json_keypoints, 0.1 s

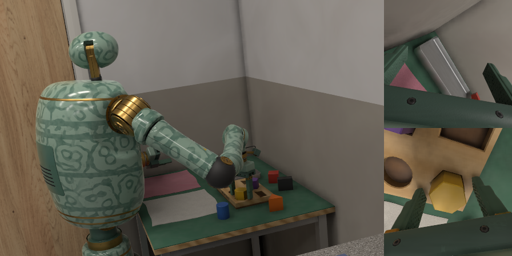R 432 -265 41, 0 0 -100, 18 -98 0, 67. L 450 221 104, 99 -14 -5, -7 -70 71, 110. Base. Camera -539 -1502 656, 53 82 -22, 82 -56 -12
{"right": {"points": [431.1, -265.3, 161.4, 423.8, -222.0, 41.5, 439.3, -308.0, 41.3]}, "left": {"points": [331.7, 238.1, 109.8, 446.1, 175.8, 150.4, 454.6, 266.9, 57.9]}, "base": [0.0, 0.0, 0.000]}

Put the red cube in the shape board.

{"right": {"points": [431.1, -265.2, 168.9, 424.0, -222.0, 48.9, 439.5, -308.0, 48.9]}, "left": {"points": [331.8, 238.1, 109.7, 446.2, 175.8, 150.3, 454.7, 266.9, 57.9]}}
